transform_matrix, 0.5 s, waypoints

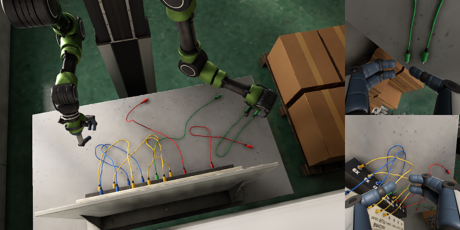R 321 -200 1064, 9 24 -97, -94 34 -1, 24, tips 0 -21 129, 12 20 131, -12 19 130. L 302 586 917, 7 37 -93, -80 -53 -27, 24, tips 0 21 129, 12 -20 131, -12 -20 130. Base. Camera 737 67 2153, -37 7 -93, 19 98 0
right matrix: -0.327 -0.940 0.093 0.321 -0.910 0.340 0.238 -0.200 -0.255 -0.007 -0.967 1.064; gripper: 0.024; thumb: 0.000 -0.021 0.129; index: 0.012 0.020 0.131; middle: -0.012 0.019 0.130
left matrix: 0.590 -0.804 0.072 0.302 -0.765 -0.529 0.366 0.586 -0.257 -0.271 -0.928 0.917; gripper: 0.024; thumb: 0.000 0.021 0.129; index: 0.012 -0.020 0.131; middle: -0.012 -0.020 0.130
base: 0.000 0.000 0.000

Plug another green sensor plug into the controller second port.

right matrix: -0.327 -0.940 0.093 0.321 -0.910 0.340 0.238 -0.199 -0.255 -0.007 -0.967 1.064; thumb: 0.000 -0.022 0.129; middle: -0.012 0.020 0.130
left matrix: 0.591 -0.795 -0.140 0.301 -0.774 -0.607 0.178 0.595 -0.226 0.003 -0.974 0.850; thumb: 0.000 0.021 0.130; index: 0.012 -0.020 0.130; middle: -0.012 -0.021 0.130
